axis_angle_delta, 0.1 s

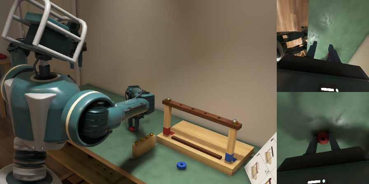R 539 46 19, 0 0 -100, -11 -99 0, 38. L 400 331 335, -1 1 -100, 100 -2 -1, 39. Base. Camera -477 -886 764, 70 62 -36, 67 -74 2

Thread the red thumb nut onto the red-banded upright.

right position: 0.0 0.0 0.7; gripper: 0.0
base: 0.0 0.0 0.0
